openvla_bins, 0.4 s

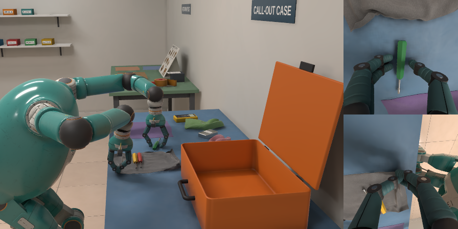R -207 208 1463, -16 89 43, -98 -9 -17, 0, tips 0 -3 145, 12 -4 144, -12 4 147. L -72 135 1746, 1 96 27, -99 -3 14, 33, tips 0 26 145, 12 -25 146, -12 -25 146. Base. Camera 1419, -1 -96 -27

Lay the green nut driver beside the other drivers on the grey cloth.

128 128 128 128 128 128 0 128 128 128 128 128 128 128 128 128 128 127 128 128 127 128 51 128 125 128 128 131 128 128 132 128 128 128 128
